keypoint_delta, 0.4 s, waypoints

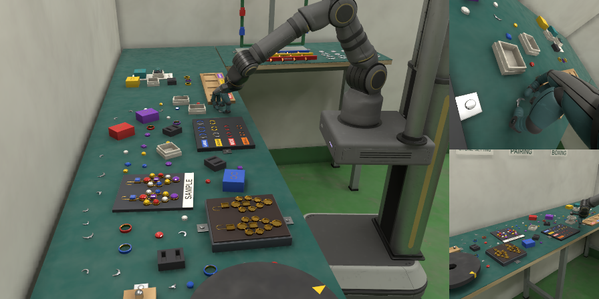R -13 507 1303, 0 100 0, -62 0 79, 13, tips 14 21 91, 14 58 91, 6 36 62. Base. Camera 504, 0 45 90, 100 0 0

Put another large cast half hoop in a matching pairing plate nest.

R500500500495500506505500494t500504500i500494500m500500499
